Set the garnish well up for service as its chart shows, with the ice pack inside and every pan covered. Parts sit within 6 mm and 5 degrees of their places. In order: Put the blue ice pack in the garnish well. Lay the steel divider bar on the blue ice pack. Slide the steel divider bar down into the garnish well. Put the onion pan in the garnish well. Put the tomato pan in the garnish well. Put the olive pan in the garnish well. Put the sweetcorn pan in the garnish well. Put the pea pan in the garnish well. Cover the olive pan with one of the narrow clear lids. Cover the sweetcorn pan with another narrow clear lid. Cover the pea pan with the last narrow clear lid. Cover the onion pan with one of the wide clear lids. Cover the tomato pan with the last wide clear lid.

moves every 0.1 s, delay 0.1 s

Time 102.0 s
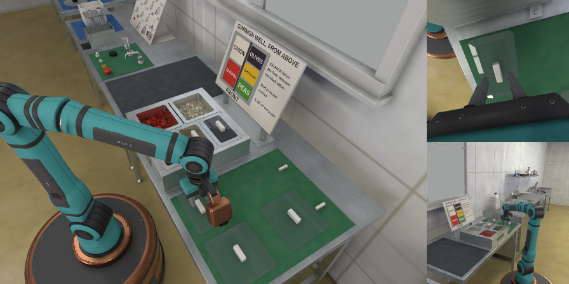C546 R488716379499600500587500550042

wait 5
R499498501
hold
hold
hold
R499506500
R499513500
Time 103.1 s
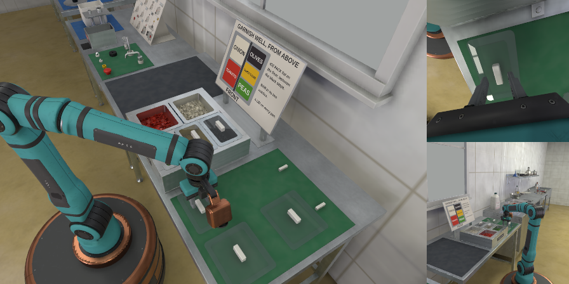C546 R488717379500600500587500550042

R499518500
R499517500
R499512500
hold
hold
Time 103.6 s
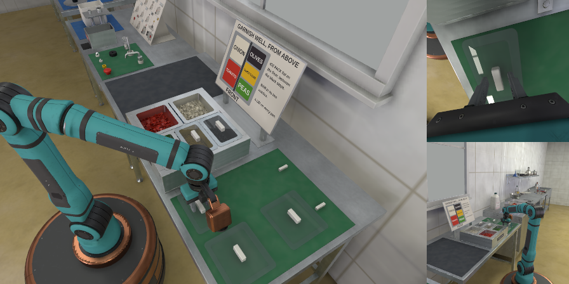C546 R488723379500600500587500550042

hold
hold
R499499501500500499460
R499499501500500499460
R499499501500500500464
R499499500
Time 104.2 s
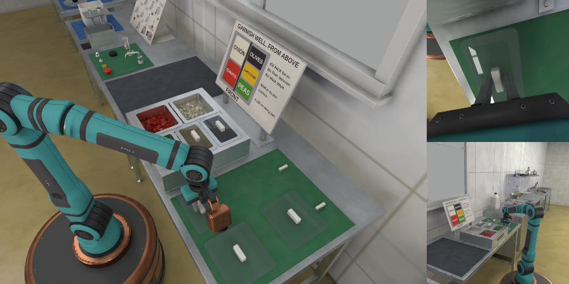C546 R488724379500600500587500550016

hold
hold
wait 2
R499488500
R499475500
R499456500
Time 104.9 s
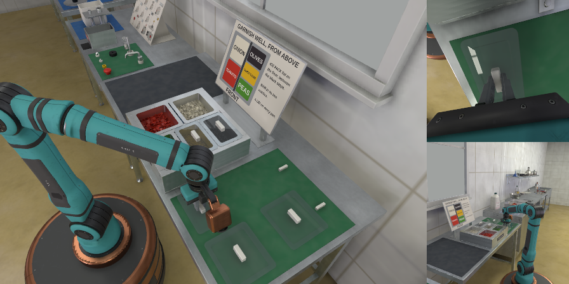C546 R488723379500600500587500550015

R499443501
R497436503
R495436507
R490444515
R486455523500500500500
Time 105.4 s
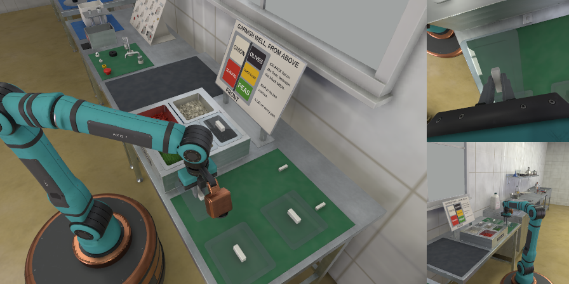C546 R488701380500600500587500550015

R479468535
R472478544
R467487552
R464494557
R463498560
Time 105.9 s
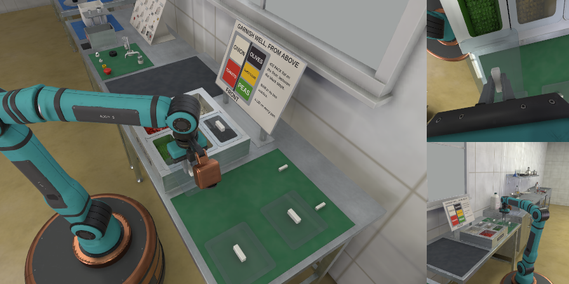C546 R479688394500600499587500550015

R462499561
R463500558
R466502553
R473507542
R480514532
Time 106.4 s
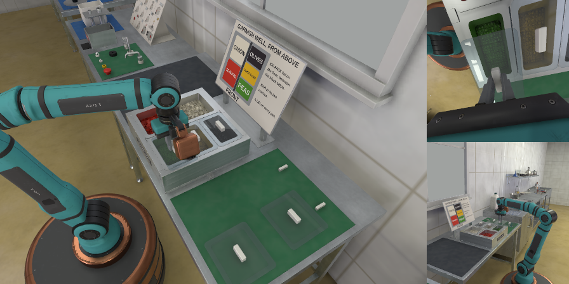C546 R463688421500600499587500550015

R488520520
R493523511
R496517504
hold
R498502500
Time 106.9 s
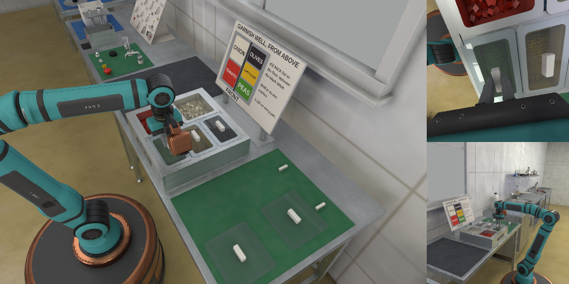C546 R459695427500600500587500550015

hold
hold
R499502500
R499506500
R499508500
R499508500
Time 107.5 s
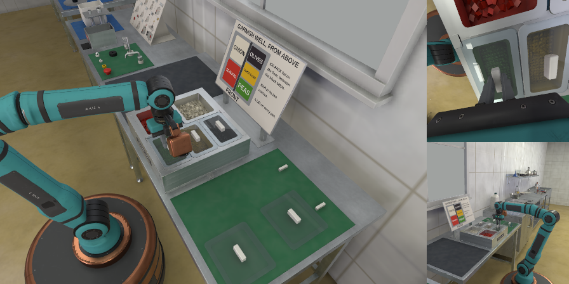C546 R459697428500600500587500550015

R499505500
R499503500
hold
hold
R499499500500500500523
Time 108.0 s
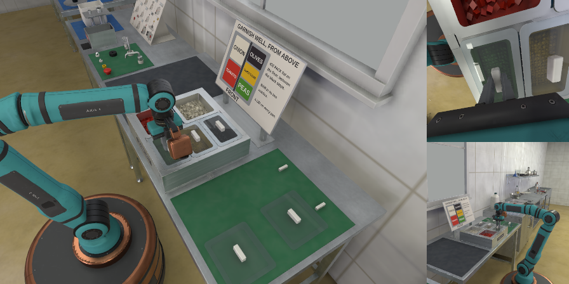C546 R459699428500600500587500550015

R499498500
hold
R499496499
R501490498
R504482497
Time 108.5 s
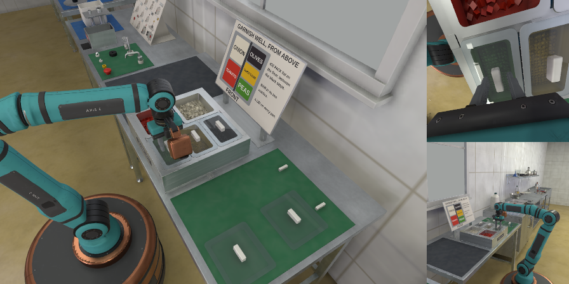C546 R459699428500600500587500550038

R510478494
R519478489
R531483482
R542489476500499500504
R551495471
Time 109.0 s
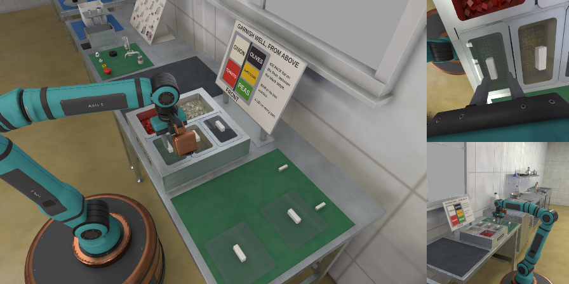C546 R465691424500600500587500550038

R556498469
R559499467
R560500466
R560500466
R560500466
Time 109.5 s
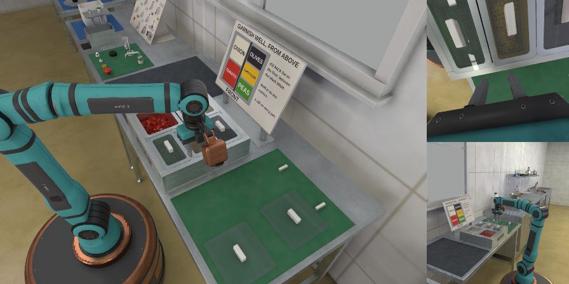C546 R490690411500600501586500551042

R559499466
R559499467
R560499467
R560499467
R560500467
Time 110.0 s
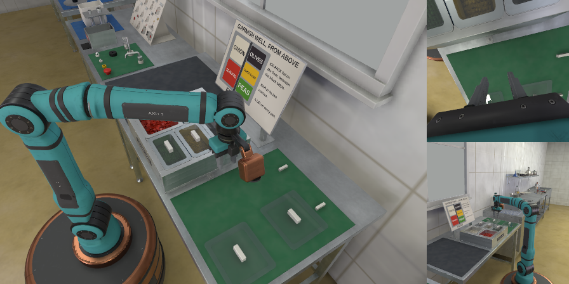C546 R516690397500600501586500551042

R559499467
R559499467
R559499467
R559501467
R559503467499499499500
